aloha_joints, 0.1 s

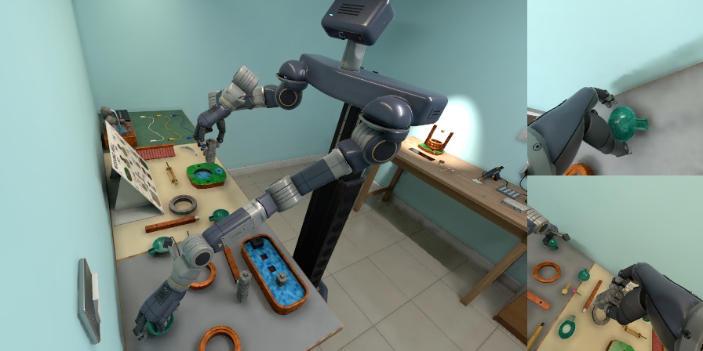R joints 40 73 -62 125 51 -111 63, 424 -141 385, 0 -1 -100, 100 -1 0, 28, tips 16 24 124, 24 67 125, 6 67 125, -10 42 57, -22 41 52. L joints -23 49 56 37 -50 -38 15, 676 181 45, -1 0 -100, -95 -30 1, 82, tips 15 2 124, 23 -95 125, 6 -95 125, -10 -40 66, -22 -39 59. Torso joints 690. Base. Camera 698 585 789, -48 -69 -55, -86 49 14
[-0.407, 0.847, 0.979, 0.643, -0.869, -0.658, 0.268, 0.86, 0.015, 0.002, 0.124, 0.023, -0.095, 0.125, 0.006, -0.095, 0.125, -0.010, -0.040, 0.066, -0.022, -0.039, 0.059, 0.696, 1.269, -1.078, 2.182, 0.891, -1.940, 1.091, 0.29, 0.016, 0.024, 0.124, 0.024, 0.067, 0.125, 0.006, 0.067, 0.125, -0.010, 0.042, 0.057, -0.022, 0.041, 0.052, 0.690, 0.000, 0.000, 0.000]

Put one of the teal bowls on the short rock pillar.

[-0.373, 0.845, 0.961, 0.572, -0.904, -0.611, 0.319, 0.85, 0.015, 0.002, 0.124, 0.023, -0.095, 0.125, 0.006, -0.096, 0.125, -0.010, -0.040, 0.066, -0.021, -0.040, 0.059, 0.696, 1.269, -1.077, 2.182, 0.893, -1.941, 1.092, 0.13, 0.017, 0.030, 0.123, 0.024, 0.063, 0.124, 0.006, 0.064, 0.125, -0.010, 0.042, 0.057, -0.021, 0.040, 0.053, 0.690, 0.000, 0.000, 0.000]
